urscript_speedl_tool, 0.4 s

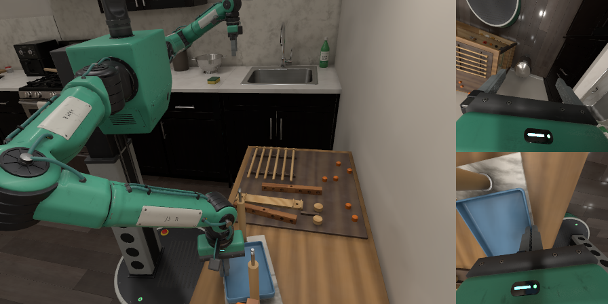R -59 638 468, -1 100 0, -100 -1 -10, 2. L 13 265 1442, 0 100 0, 8 0 100, 110. Base. Camera 1504, -4 51 86, 100 8 0

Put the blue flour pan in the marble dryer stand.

speedl(in_tool([0.000, -0.014, 0.021, -0.01, 0.00, 0.00]), a=5) # right
rq_move(255) # right
speedl(in_tool([0.000, 0.000, 0.000, 0.00, 0.00, 0.00]), a=5) # left
rq_move(0) # left
set_base([0.000, 0.000, 0.000])
